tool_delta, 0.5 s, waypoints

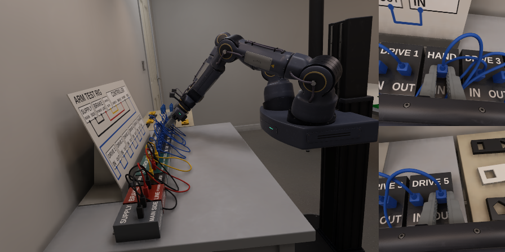R -154 301 1394, -75 66 -1, -1 -1 100, 15. L -150 299 1203, -74 67 -2, -3 -1 100, 15. Base. Camera 371, -3 25 97, 99 10 0

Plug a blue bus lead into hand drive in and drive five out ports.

R490499509501498500485 L489500509500498500485 B500500500
